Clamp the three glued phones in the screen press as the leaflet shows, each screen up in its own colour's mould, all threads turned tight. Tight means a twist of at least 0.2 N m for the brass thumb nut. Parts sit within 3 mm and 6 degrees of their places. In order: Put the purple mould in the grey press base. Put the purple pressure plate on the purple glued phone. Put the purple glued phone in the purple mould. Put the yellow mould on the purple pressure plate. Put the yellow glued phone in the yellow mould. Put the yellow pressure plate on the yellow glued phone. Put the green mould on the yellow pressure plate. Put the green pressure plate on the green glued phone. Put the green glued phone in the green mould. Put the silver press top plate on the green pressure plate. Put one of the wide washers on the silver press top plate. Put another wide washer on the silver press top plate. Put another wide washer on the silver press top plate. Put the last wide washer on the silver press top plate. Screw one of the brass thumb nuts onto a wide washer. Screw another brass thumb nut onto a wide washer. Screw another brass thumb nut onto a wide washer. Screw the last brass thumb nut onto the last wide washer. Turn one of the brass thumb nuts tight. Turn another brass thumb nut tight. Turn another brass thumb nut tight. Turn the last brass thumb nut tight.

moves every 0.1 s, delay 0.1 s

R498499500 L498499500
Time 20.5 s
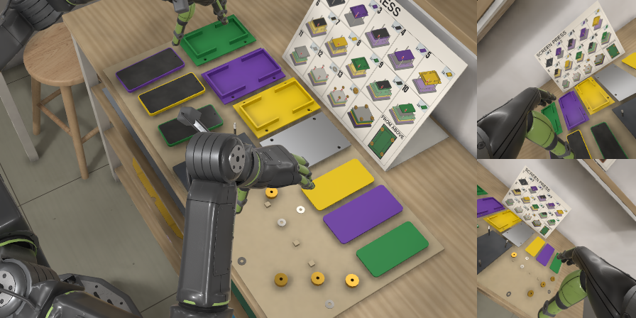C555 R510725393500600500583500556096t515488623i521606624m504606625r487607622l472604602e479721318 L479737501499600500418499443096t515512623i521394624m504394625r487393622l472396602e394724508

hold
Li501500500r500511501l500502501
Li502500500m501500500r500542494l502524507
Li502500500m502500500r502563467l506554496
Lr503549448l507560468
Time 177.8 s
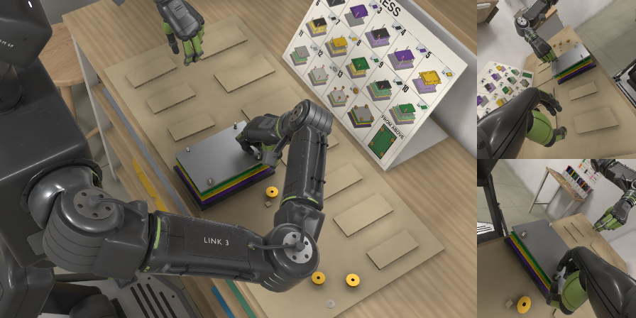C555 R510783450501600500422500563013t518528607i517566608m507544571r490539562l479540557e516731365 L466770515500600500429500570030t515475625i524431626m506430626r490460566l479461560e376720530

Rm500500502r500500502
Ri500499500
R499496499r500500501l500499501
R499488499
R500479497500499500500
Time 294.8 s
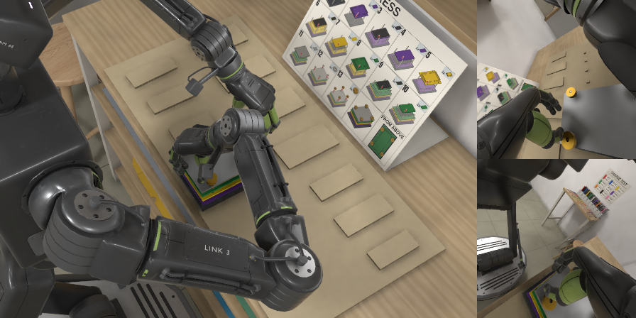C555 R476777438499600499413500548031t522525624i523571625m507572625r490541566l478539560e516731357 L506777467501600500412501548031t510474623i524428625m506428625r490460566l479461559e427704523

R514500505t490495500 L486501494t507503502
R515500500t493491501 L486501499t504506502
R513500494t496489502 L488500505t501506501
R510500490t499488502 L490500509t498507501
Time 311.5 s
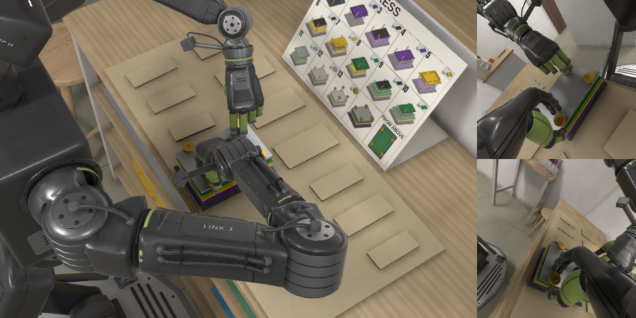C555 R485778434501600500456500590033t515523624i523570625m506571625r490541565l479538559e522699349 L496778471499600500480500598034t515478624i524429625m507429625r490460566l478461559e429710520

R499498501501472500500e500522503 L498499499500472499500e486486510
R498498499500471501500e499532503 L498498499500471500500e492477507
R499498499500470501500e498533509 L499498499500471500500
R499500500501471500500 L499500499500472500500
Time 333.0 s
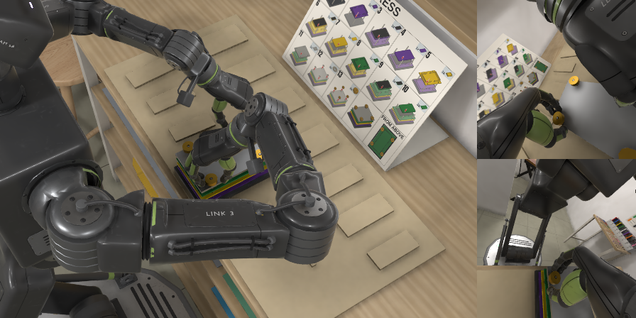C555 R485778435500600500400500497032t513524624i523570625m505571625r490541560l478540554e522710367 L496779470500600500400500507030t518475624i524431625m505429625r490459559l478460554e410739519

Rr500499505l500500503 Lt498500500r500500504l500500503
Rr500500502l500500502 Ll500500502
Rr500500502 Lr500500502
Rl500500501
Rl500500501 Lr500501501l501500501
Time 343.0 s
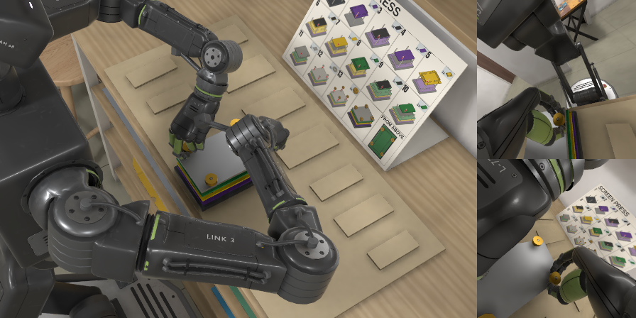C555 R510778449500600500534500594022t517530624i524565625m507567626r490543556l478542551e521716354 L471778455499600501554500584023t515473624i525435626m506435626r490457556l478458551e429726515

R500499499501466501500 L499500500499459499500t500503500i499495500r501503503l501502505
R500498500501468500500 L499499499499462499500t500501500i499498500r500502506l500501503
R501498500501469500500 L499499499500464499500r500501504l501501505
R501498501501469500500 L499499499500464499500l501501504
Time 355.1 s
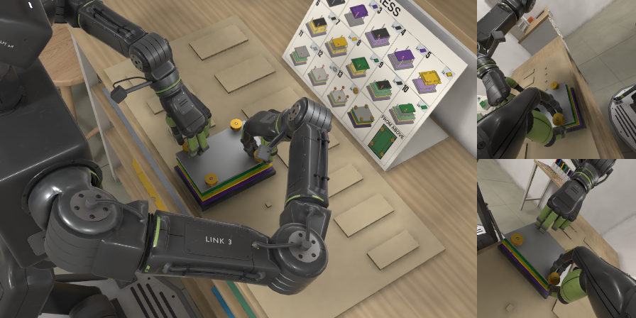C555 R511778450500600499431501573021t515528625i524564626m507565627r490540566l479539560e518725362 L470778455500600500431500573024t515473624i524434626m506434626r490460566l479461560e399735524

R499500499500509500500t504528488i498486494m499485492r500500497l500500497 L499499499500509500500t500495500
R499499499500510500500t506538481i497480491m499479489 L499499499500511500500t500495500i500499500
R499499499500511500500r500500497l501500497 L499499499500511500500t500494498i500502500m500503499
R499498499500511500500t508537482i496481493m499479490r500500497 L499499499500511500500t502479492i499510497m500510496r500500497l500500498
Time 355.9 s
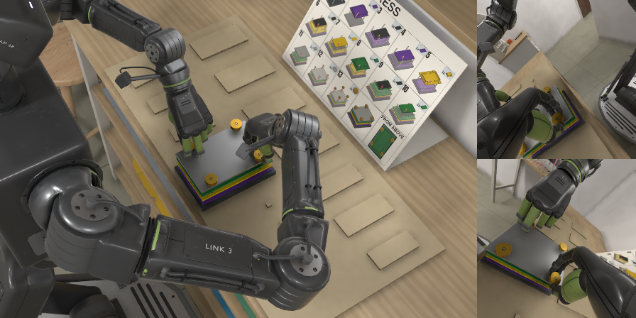C555 R510778449500600499457501590016t510531624i525561625m509564625r490540560l479540554e518725355 L470778455500600500457500590016t517466624i523436624m505434624r490460563l479461557e403733524

R500499499500511500500 L500498499500511500500t500476490i499511497m501513495r500500497l500500498
R500499499500511500500t515538481i495481492r500501498l500501498 L499498499500511500500t499473488i498512496r500500497l500500498
R499498499500511500500 L499499499500511500500t499470486i498514495m500515494l500500498
R499499499500512500500 L499499499501511500500t498467483i498516494m500516493r500499497l500499498
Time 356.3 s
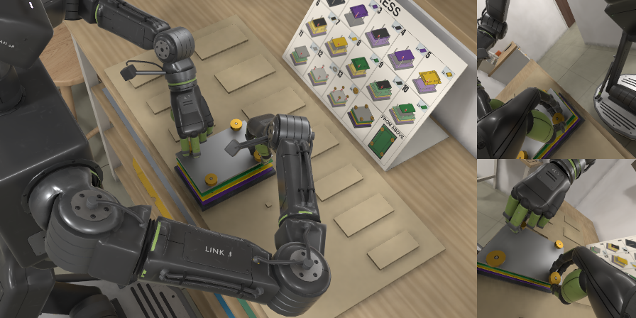C555 R510778449500600499472501596016t509532623i524561625m506563625r490541557l478541552e518724353 L470778455500600500473500596016t519467624i523436625m506435624r490460559l479460554e406732524

R499499499500512500500t517538481m499480490r500501499l500501499 L499498499501511500500t498465482i498517493m500517492l500499498
R500498499500512499500e501496497 L499498499500511500500t497466483
R500498499500512499500t519538481r499501499 L499498499500511501500t496466483i497517494r499499499l500499499
R498498499500510500500i497477490m503486493r499502499 L498498499500511500500
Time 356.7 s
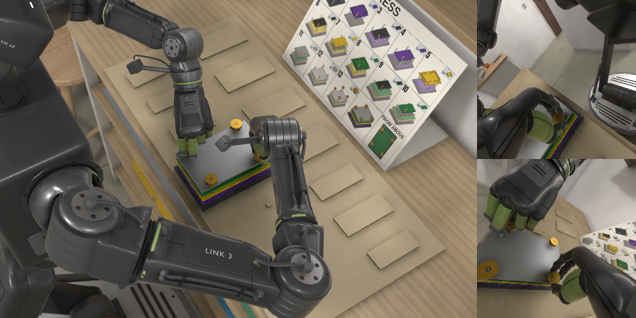C555 R511778449501600500489500599013t509533623i524564626m502558623r490542556l478542551e518724351 L470778455500600500489500599015t522466624i524436624m506436624r490459557l478459551e409732523

R497498499500507500500 L498498499500507500500t493466482m499515493r500498499
Rt518536481i495476490m502487494r500501500
Ri493476489
Lt491467483
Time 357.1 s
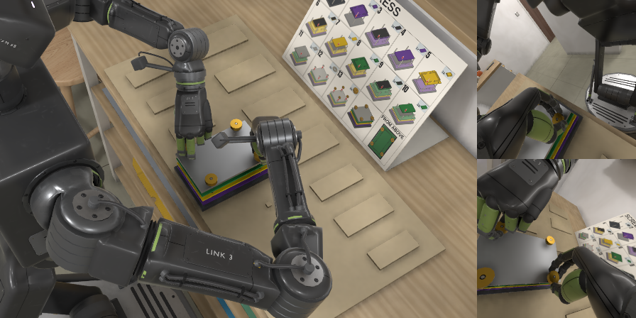C555 R512778449501600500497500600012t510534623i528562625m504559624r490543556l478542551e518724350 L470778455500600500496500600014t522465623i523437625m505436624r490457556l478458551e411732522

Rt514527488i491480491m501490495 Lt497475489i498512496m500512495
Rt504509498i492495499m501498499 Lt497491497i499504499m500504499
Rt499498500i497502500m500502500 Lt500501500i500498500m500499500
Rt500497500i500503500m500503500 Lt500503500i500496500m501497500
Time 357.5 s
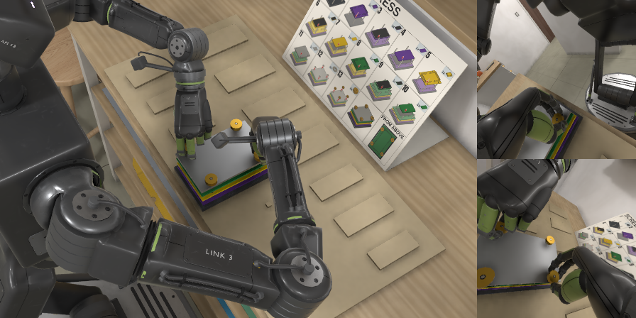C555 R512778449501600500498500600012t510534623i529563625m504559624r490543556l478542551e518724350 L470778455500600500496500600015t522466623i523437625m504436624r490457556l478458551e411732522

Rt501495500i500505500m500505500 Lt500504500i500495500m501495500
Rt504489501i499509500m501511501r500498503l500498503 Lt496510500i500492500m501492500r500502504l501502502
Rt506489501i497506500m501512501r500499503l500499503 Lt493510501i500496501m501494501r500501504l501502505
Rt504494501i496503500m502510500r500498506l501498506 Lt494506501m501498501r500502507l501502505
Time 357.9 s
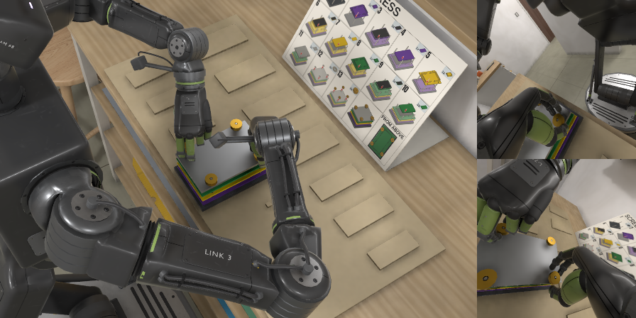C555 R510778449500600500497500600030t512525624i528571625m505569625r490542558l478541552e518724350 L470778455500600500497500600031t520475624i523429625m506429624r490459558l479460552e412732522

Rt502499500i497500500m501501500r500499504l501500504 Lt497501500l500501502
Ri498499500m501497500l500500503 Lt499499500r499500503l500500502
Rr500500502l500500502 Lr500500502l500500502
Rt500501500r500500502 Lt499500500r500500502
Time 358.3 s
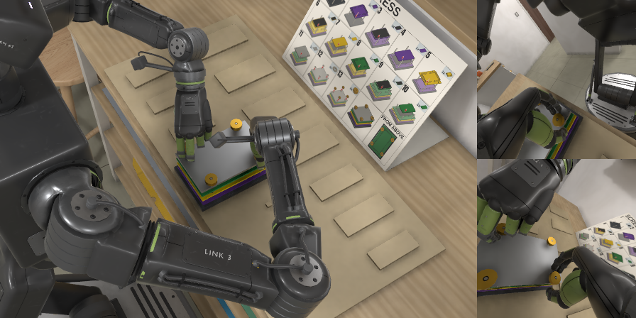C555 R510778449500600500497500600036t515522624i524571625m506572625r490541562l478540557e518724350 L470778455500600500497500600034t516478624i523429626m506428625r490459564l479461557e412732522

R499496499500499500500r500500502 L499496500r500500502l500500502
R498489498500497500500r500500502l501500501 L500488501500498500500
R495482494500494500500 L503481505500494500500
R487485482500482500500l500499501 L511484516500481499500
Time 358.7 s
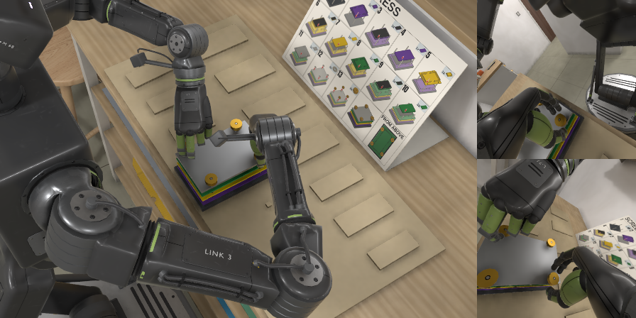C555 R510775449500600500494500600034t515522624i524571625m506572625r490541565l479540559e518723350 L471775456500600500494500600034t515478624i523429626m506428625r490459566l478461559e412731522

R479492472500469500500 L519492526500469499500
R472497471500462500500 L525497528500463500500
R468499475500460500500 L530498524500460500500
R463500483500459501500 L537499516500459499500
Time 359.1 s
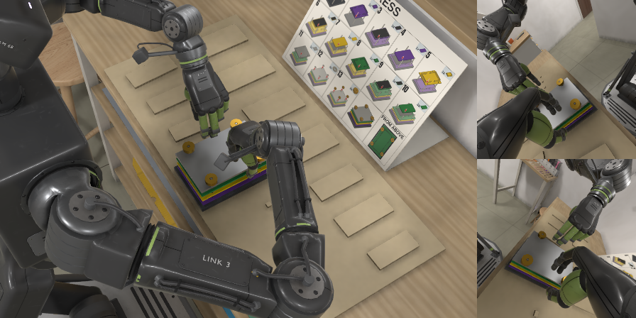C555 R500772438501600500449501586034t515522624i524571625m506572625r490541565l478539560e518720344 L480772467499600500449499586034t515478624i523429626m506428625r490459566l478461559e406729525

R461501491499459501500 L538500507500460499500
R469506496499454500500 L530505503500458499500
R481511498499452500500e501507543 L518511501501458499500
R490513499499455501500e500503541 L507513500501462499500
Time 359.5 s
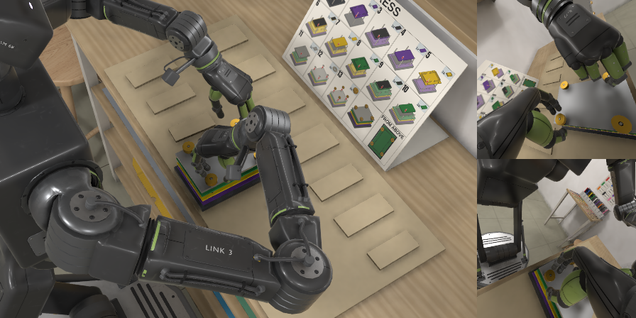C555 R487774434501600500407501536034t515522624i524571625m506572625r490541565l478539560e519723353 L494774470499600500408499539034t515478624i523429626m506429625r490459566l478461559e409731523

R496512499500462501500 L501511499500468499500
R498507499500477500500 L499507498500481499500
R499502499500492500500
L499499498501499500500
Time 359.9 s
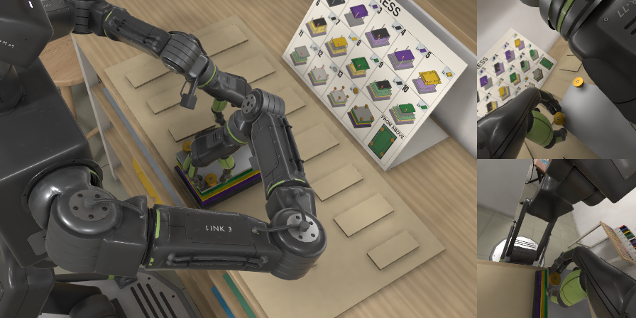C555 R485778434500600500400500491034t515522624i524571625m506572625r490541565l478539560e518724367 L496778470500600499400500502034t515478624i523429626m506429625r490459566l478461559e411738519

hold
hold
hold
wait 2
R500498500500501500500t500504500i500495500m500495500 L500500499500501500500t500495500i500506500m500505500
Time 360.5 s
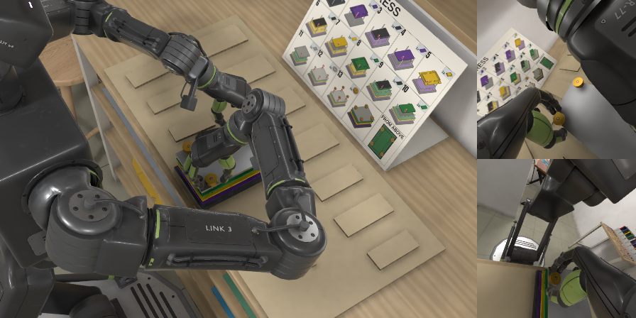C555 R485778434500600500400500491034t515522624i524571625m506572625r490541565l478539560e518724368 L496778470500600500400500501034t515478624i523429626m506429625r490459566l478461559e411738518

R500497500500502500500 L500501499500502500500
R500497500500503500500i500495500m500495500 L500501499500504500500t500495500i500507500m500505500
R499498499500505500500t500503500i500495500m500495500 L500500500500505500500t500496500i500507500m500505500
R499499499500507500500t500503500i500494500m500495500 L499499500500506500500t500496500i500501499m500505500
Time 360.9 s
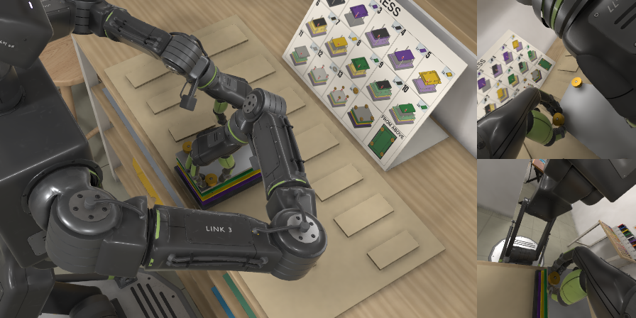C555 R485778435500600500400500495025t515526624i524566626m506567625r490541565l478539560e518724367 L496779470500600500400500506023t515473624i524435626m506434625r490459566l478461559e411738518

R500499499500508500500t500503501i499500500m500500499 L499499500500508500500t500498500i500500499m500500499
R500499500501510500500t500503500i500501499m500501499 L499499499500510500500t501486496i499511497m500507497r500500499l501500499
R500500500501511499500t501505498i499494498m500495498 L499499499500511500500t502473490i498519495m499513494r500500497l501500497
R500500499500511499500t502520493i498485496m499487496r500500498l501501498 L499499500500511500500t502473489i497518494m499514494
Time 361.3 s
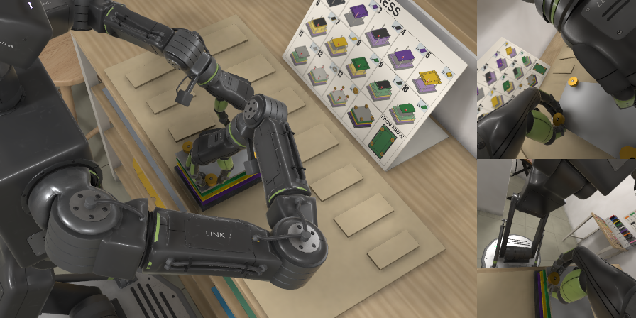C555 R485778435500600500400500508022t515529625i524565625m506566625r490541565l478539560e518725364 L496779470500600500402500519018t516470624i524437626m506436625r490459565l479461558e411737520

R499499499500510500500t504533486i497478493m499482493r500500497 L499499500500511500500t502473489m499514494r500500497l501500497
R500499499500511500500t505536483i496477492m499482492r500500497l501501497 L499498499500511500500t502470487i496518493m500515493r500500497
R500499499500511500500t507537483m499482492r500500497 L499498499500511500500t502467485i496520492m500516493l500499498
R500499500500511500500i495479491r500500497l500500498 L499499499500511500500t502464482i496523491m500518492r500500497l500500498
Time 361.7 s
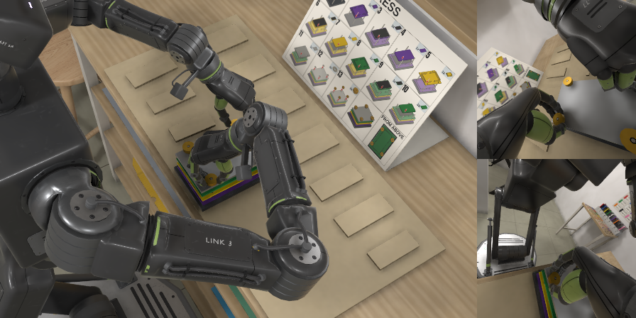C555 R485778434500600500403500525016t512531623i525562626m506562625r490541562l479540557e518725359 L496779470500600500406500535016t518469624i524438626m505437624r490460561l479461555e410734521

R500499500500511500500t510536483r500500497l500500498 L499498499500511500500t500464482l500500498
R500499500500511500500i496478491l500500498 L499498499500511500500r500499497l500499498
R500499500501511499500r500501497l500501498 L499498499500511500500
R500499500501512499500e501495490 L500498499500511500500
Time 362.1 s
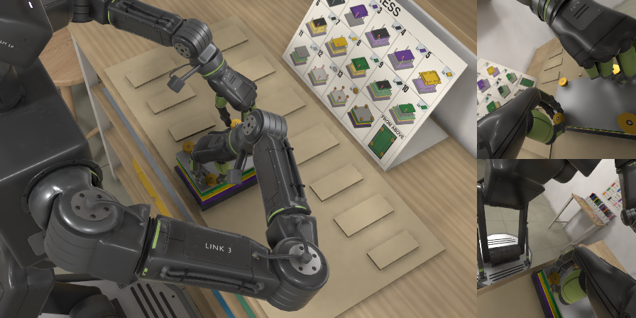C555 R485778434500600499408500540016t510531623i524561626m504562625r490541559l479540554e518726355 L496779471500600500413500549014t520468624i525438626m503439624r490459558l479460552e411733522

R500499500500512500500t513536482m501482491r500501498l500501498 L499498499500511500500t496465483i495523490r500499498l500499499
R500499500500511500500 L499498499500512500500
R500499500500511499500 L499498499500512501500
R499499499500512500500t514535483i496477490m502484492r499501499l500501499 L500498500500511500500t494465482r499499499
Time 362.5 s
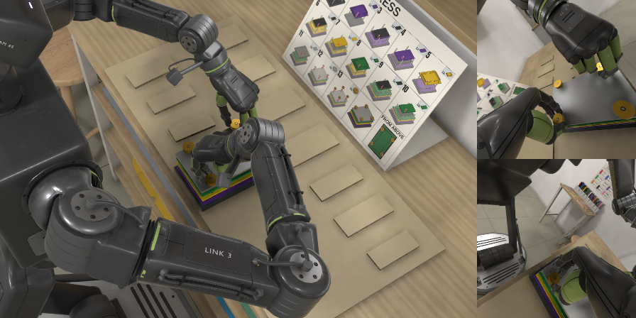C555 R485778434500600500416500554014t509533623i525562626m503560624r490542557l478541552e518724351 L496779470500600500423500563014t521468624i522438626m504439624r490458556l478459551e412731522

R499498499500511500500 L499498500500510500500
R498498498500506500500t515534483i492477489l500500499 L499498500500507500500
R497498496500502500500i488477489m500487493 Lt491465482m502515492
R496498496
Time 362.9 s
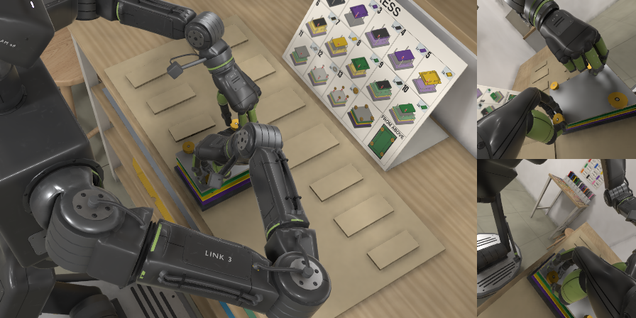C555 R486778435500600500424500565010t510534622i532559625m505558624r489543556l478542551e518724348 L496779470500600499431501572014t522467624i522438626m504440624r490457556l478458551e413731522

Rt516534483i490475488 L499498500501500500500t489465482
Ri496475489
Rt517535483i498473489m501488494
R496499495499499500500t512527489i501479492m500493496 Lt493472488i499518494m499512495
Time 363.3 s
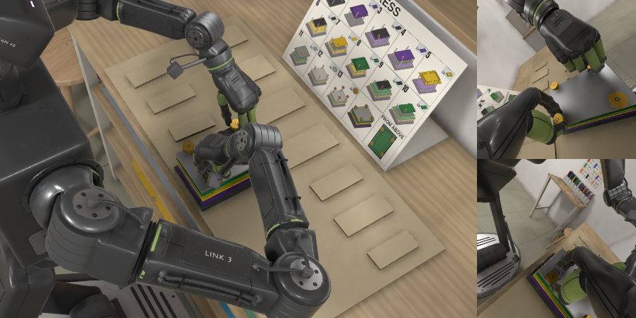C555 R486778435500600501424500565012t511533623i519564626m505556623r489543556l478542551e518724348 L496779470500600499431500572015t522468624i522438626m506438625r490457556l478458551e413731522

R496499495499496500500t503509497i498493498m500499499 L499499501501497500500t496490497i500506498m500504498
R494499493499491500500t497497500i493501500m500508504 L499499501501492500500t500501500i500499500m500499500
R495500495499476500500t498495500i498502499m500510504 L498500500501477500500t499503500i499497500m501497500e491517495
R494500495498460500500t499493500i499503499m500512503 L498500499500462500500t499505500i499496500m500496500e488529489
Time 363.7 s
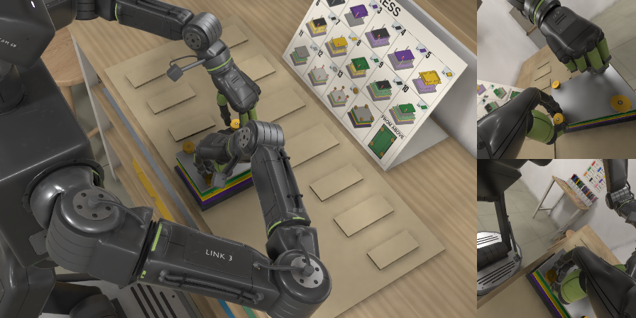C555 R487777436501600501418500558011t512534623i522568627m505551620r489543556l478542551e518724349 L496779471500600500424500565018t523470624i522436626m506437625r490457556l478458551e413731522

R493500495498452500500t501491501i500503499m500519505r500499502l501498504 L498500499500454500500t495507500i500494499m500493500r500500503l500500503
R493500495498452501500t503494502i501501499m501524507r500498506l500499503 L498499499500454500500t495505500i501495499m500493500r500501504l500501503
R494501494499467501500i502499499m501528509r500500505l501498505 L498498498500469499500t495502500i502497499m500497500r500502507l501502506
R498502495t502499501i502498500m503518505r500500503l500500503 L500498498501489499500i501500500m500501500r500501504l500501503
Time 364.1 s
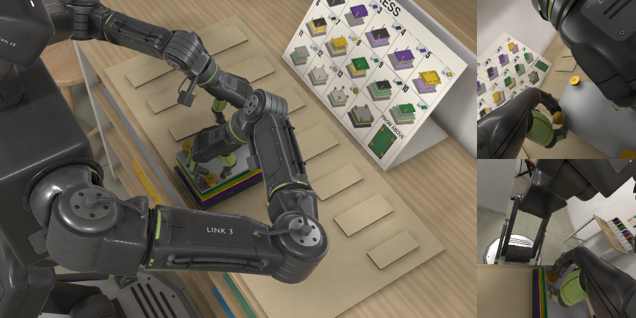C555 R485777435500600500400500496031t513524624i522572626m505569625r490541560l478540554e518724365 L496779471500600499400500506032t518476624i522430625m506429625r490458559l478459554e410742517

R501500498500497500500i501498500m501499500r500500502l500500503 L501499498i501501500r500499503l500500503
Rt501500500m500492499r500500502l500500502 Lt499500500r500500502l500500502
Ri500499500r500500502 Li500501500r500500502
Rm500496499r500500502l501500501 L499499500500500500500
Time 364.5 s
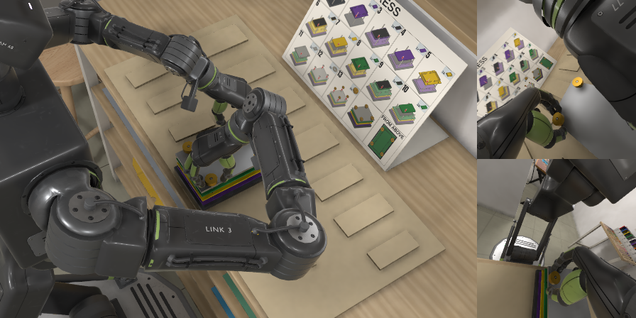C555 R486778435500600500400500491032t514524625i523570625m506572626r490541563l478540558e518724368 L496779470500600500400500502031t516476624i524430625m506430625r490459564l478460558e410743516

Rl501500501 Lr500501501l501500501
hold
Rr500499501 Lr500501501
Rl500499501 Ll500501501
Rt500505500i500495500m500496500 Lt499497500i500504500m500504500
R498499499500501500500t500506500i500494500 L499499499500501500500
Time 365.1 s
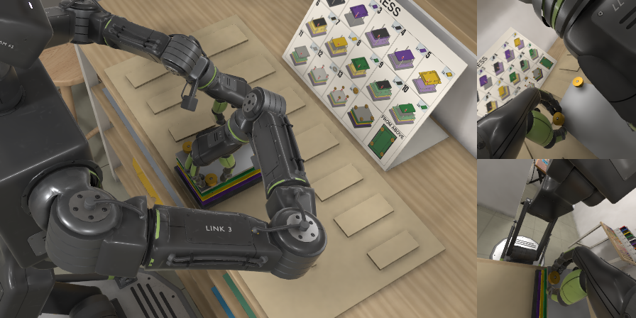C555 R485778435500600500400500491030t515524625i523569626m506569625r490540566l478539559e518724368 L496779470500600500400500502030t515476624i523431625m506431625r490460566l478461560e410743516

R498499498500502501500t500506500i500494500m500495500 L499498498500502500500t500497500i500504500m500504500
R499499498500503501500t500505499i500500499m500495500 L499498498500503501500t500497500i501500500m500504500
R499499498500504500500t501501499i500499499m499500500 L499499499500504501500i500499500m500499500
R499499499500506500500t502514496i499491498m500495498r500500499l501501499 L499499499500506500500t500497501m500499500
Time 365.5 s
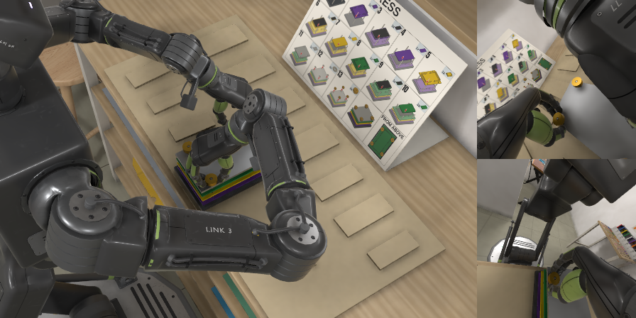C555 R485778434499600500400499494021t514529625i524566626m506565626r490540566l478539560e518725367 L496779470500600500400500504023t515472624i524434626m506434625r490460566l478461560e411743516

R499499499500509500500t504526491i498484496m499489495r500500497l501500497 L499499499500508499500t500497501
R499499499500510500500t503525491i498486496m500489495l501501497 L499499499500510500500t500496500
R499499499500510500500t505528489i498485495m500488495r500500497 L500499499500511500500t500495498i500503499m500503499l501500499
R499499499500511500500r500500497l501501498 L500499499500511500500t501485495i499509498m500509497r500499498l501499498
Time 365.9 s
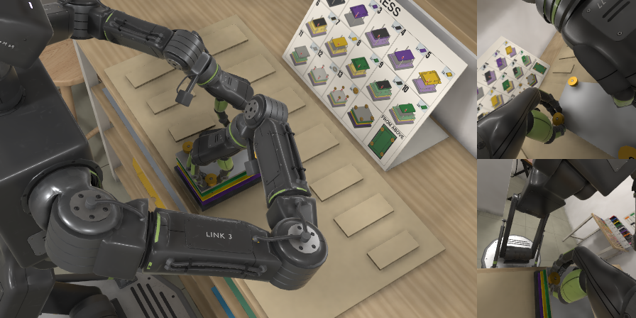C555 R485778434499600500400499508018t512531624i524563625m506563625r490540563l479540557e518725364 L496779470499600500402499518022t515470625i524433625m506433626r490460566l478461560e410741517

R499499499500511500500t507529489l500500498e501497490 L500498500500511500500t502482494i499509498m500510497r500500497l501500497
R499499499500511500500t508532486i496484494m499486494r500500497l500500498 L500498500500511500500t501481493i499508498m500510496r500500497l501500497
R499499499500511500500t510536483i496482493m498484492l500500498 L499498499500511500500t501477491i499509497m500511495r500500497l501500497
R499499499500511500500t511538481i496481492m498483491r500501497l500501498 L499498499500511499500t500473489i498511496m499513494r500500497
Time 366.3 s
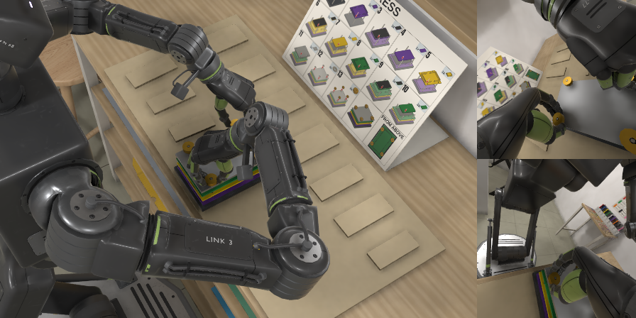C555 R485778434499600500403500524017t510531624i524562625m507564625r490540560l479540554e518724359 L496779470499600500406499534018t517468624i524436625m506435625r490460563l479461557e410739519

R499499500500511499500l500501498 L500498499500511499500r500500497l500500498
R499498500500511499500t513537482m500483492r500501498l500501498 L500498499500511500500t499474490r500499497l500500498
R499498499501511500500t515537481r500501498 L500498500500511500500t499471487i499512496m500514494l500500498
R499498500501512500500 L500498499500511500500t499468485i499515495m501515493r500499498l500499498
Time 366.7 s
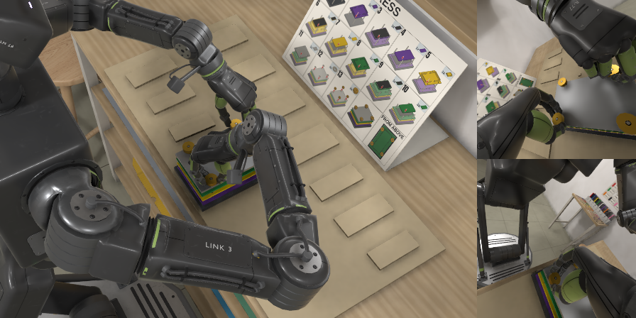C555 R485778434500600499408500539016t508532623i524562625m505563624r490541557l478541552e518725355 L496779470500600500413499550016t518468624i523437624m505436624r490460559l479461554e410737520

R499499500500512500500 L500498499500511500500t499464482i498516494m501516492r500499498
R499498499500511500500t517537481r500502499 L500497499500511500500t498465482l500499499
R499498499500511500500 L500497499499511500500t497465482m499516493r500499499l500499499
R499499499500512500500 L500498499499511500500t495465482
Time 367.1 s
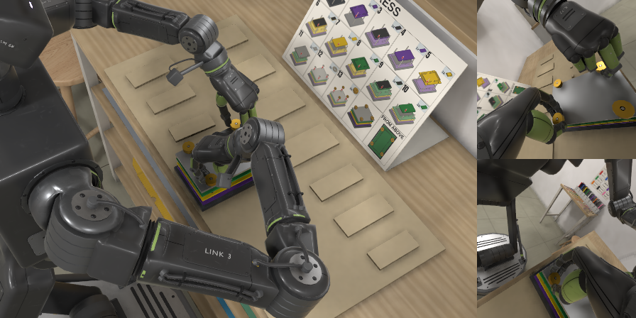C555 R485778434500600500416500554015t507533623i524562625m506564625r490543556l478541551e518725351 L496779470499600500422499563015t521467624i523437624m507437624r490458557l478459552e411736520

R499499499500512500500t519537481i497481492m500482491l500501500 L500497499500511500500
L500497499500507500500t494466482r499499499l500499499
R498498499500503500500
R498498498t520537481i494481492 Lt492466483
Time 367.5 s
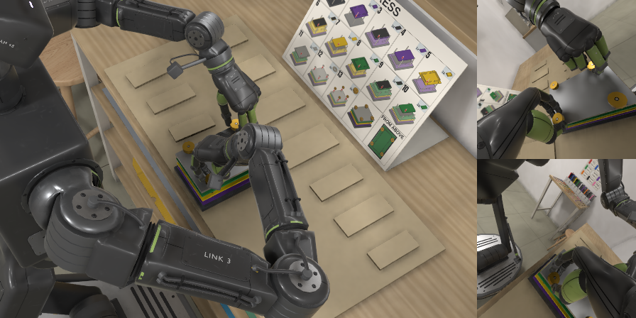C555 R485778435499600500423500564015t508533623i526561625m507564624r490543555l478542551e517725348 L496779470499600499430500572014t522466623i523436624m505438624r490457556l478458551e413735520

L500497499501501499500
Lt491466483
Rt516532486i497483493m498485493 Lt494472487i499514495m500512495
Rt508513497i500493498m499494498 Lt496489496i500505498m500505498
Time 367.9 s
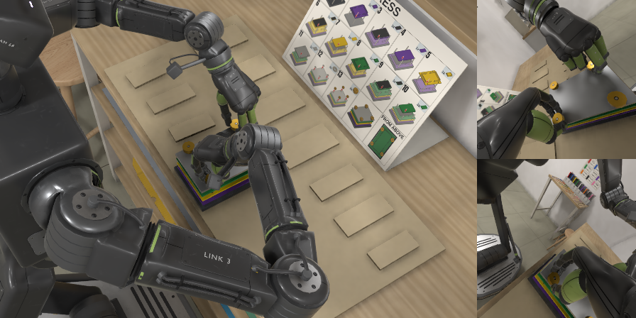C555 R485778434499600500423499564016t508533623i523563625m507563624r490544555l478542551e517725348 L496779470500600500431500572014t522466623i523436624m505438624r490457556l478458551e413735520

Rt500499500i501500500m501501500 Lt500501500i500499500m500499500
Rt500497500i500503500m501503500 Lt500503500i499497500m500497500
Rt501496500i500505500m501505500 Lt499504500i499495500m500495500
Rt505484500i500516500m500515500r500499502l500500502 Lt496517500i500484501m501484501r500501502l500501501
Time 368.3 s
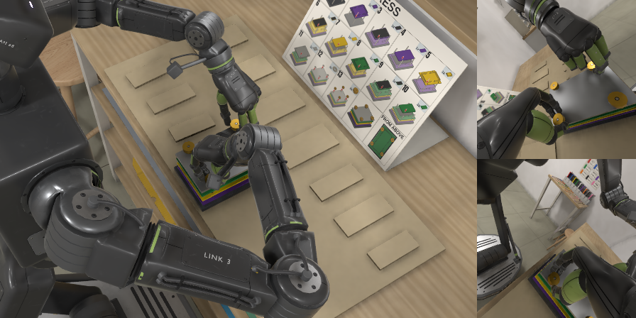C555 R485778434499600500424499565022t506529623i524565625m507566625r490544555l478542551e517725348 L496778470500600500431500572020t523470624i523434624m504435624r490457556l478458551e413735520

Rt508475500i500519500m500522500r500498506l501498504 Lt493526500i501482501m501482501r500502506l501502505
Rt506482500m499513500r500498504l501497506 Lt494519500i501488500m501486500r500501505l501502504
Rt503493500r500498506l500499503 Lt496507500m501494500l501501505
Rr500499505l500500502 Lt498499500m501498500r500500502l501501504
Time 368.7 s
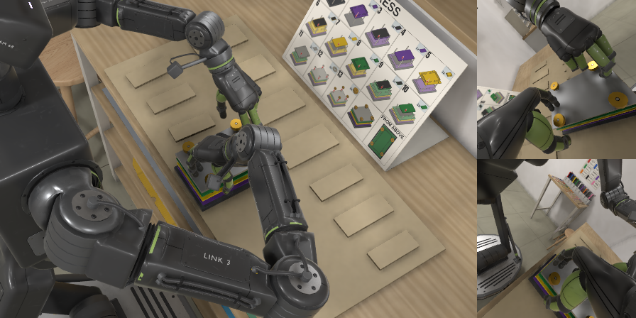C555 R485778434499600500424500565062t514507624i524584625m507585625r490541560l478540556e517725347 L496778470500600500431500572061t516493624i523417625m505417625r490459561l478460555e413735520

Rt500502500r500499505l500500502 Lr500500502l500501504
R499492499r500500502 L498492500r500500502l500500502
R500483499r500500501 L498482500r500500502
R504474495500501499500l501500501e504485495 L493473504500501500500r500500502
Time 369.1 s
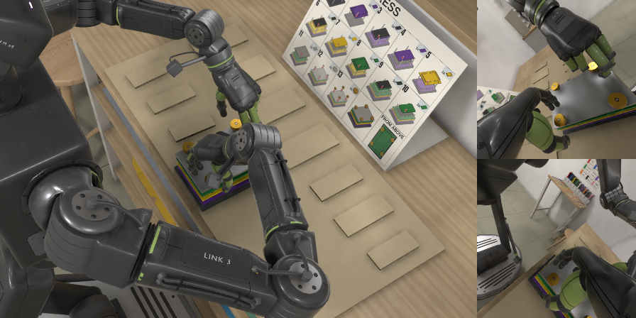C555 R485775434499600500424499565061t514509624i524585625m506585625r490540566l478540558e517724347 L496776471500600500431500572060t515491624i524416625m506416625r490459564l478461559e413734520

R510469489500503499500e503482488 L485469509500502501500
R519474480500506500500e499483475 L476474518500504500500r500501501
R528484472500508500500l500499501 L467484524500506500500
R532488469500509500500 L462489528500506500500r500501501
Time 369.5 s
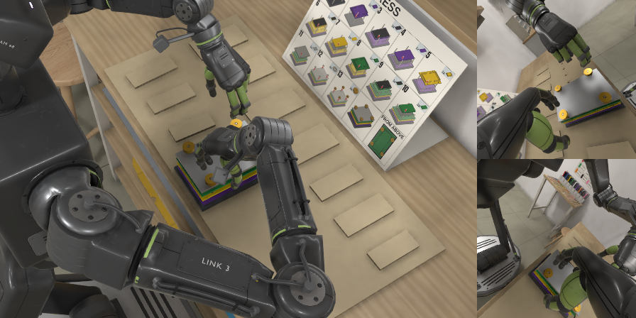C555 R492764428500600500428500570061t514509624i524585625m506585625r490540566l479540559e518717341 L489765477500600500434500575060t515491624i524416625m506416625r490459565l478461559e409729524

R532490469499509501500 L462489528500506501500
R533489469499510500500 L462489529499507501500
R532489469500509500500 L464490528499507500500
R531490470500509500500 L465490527500506500500
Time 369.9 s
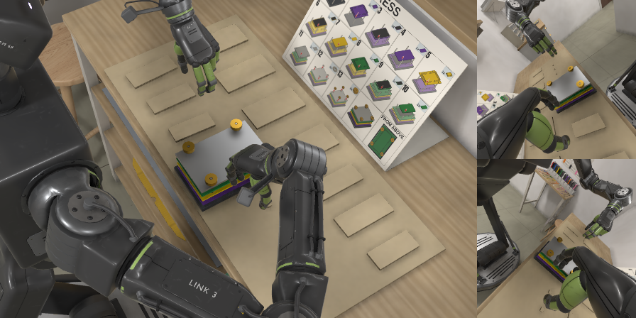C555 R504760415500600500438500578061t514509624i524585625m506585625r490540566l479539560e513713325 L474761488500600500441500581060t515491624i524416625m506416625r490460566l478461559e391724529

R529491472499508500500 L467491525500506501500
R522493479499506500500 L474493519500505501500e476485502
R515494486500504500500 L482495513500503501500
R507497492500502499500 L491497506
